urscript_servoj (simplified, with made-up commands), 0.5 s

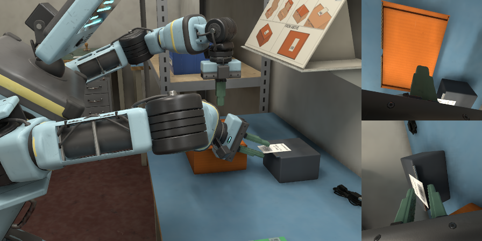R joints 140 25 -114 107 -152 74 16, 675 -106 80, 91 -6 -41, -41 2 -91, 23. L joints 146 10 -95 59 -71 99 -47, 617 69 169, -1 -1 -100, 99 -11 0, 0. Torso joints 267. Base. Camera 278 -939 474, 20 92 -32, 98 -22 -3
right: servoj([2.4442, 0.4422, -1.9899, 1.8652, -2.6520, 1.2901, 0.2716])
right: rq_move(202)
left: servoj([2.5517, 0.1783, -1.6554, 1.0283, -1.2443, 1.7296, -0.8159])
left: rq_move(255)
set_torso([0.267])
set_base([0.000, 0.000, 0.0000])

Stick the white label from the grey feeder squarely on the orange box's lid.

right: servoj([2.4435, 0.4418, -1.9902, 1.8633, -2.6522, 1.2884, 0.2712])
right: rq_move(255)
left: servoj([2.5509, 0.1772, -1.6557, 1.0255, -1.2445, 1.7297, -0.8175])
set_base([0.000, 0.000, -0.0001])
